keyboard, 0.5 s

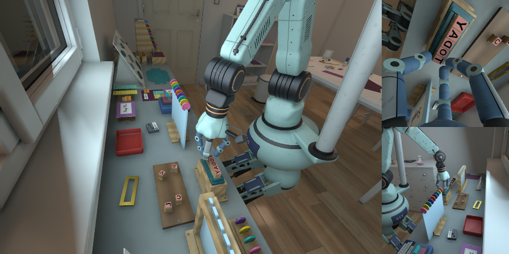R 82 403 408, -4 100 -4, -96 -5 -28, 20, tips 0 -34 147, 8 4 147, -11 3 148. Camera 515, 5 59 80, 100 -8 0

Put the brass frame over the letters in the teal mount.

> d12 r25 s13 x1
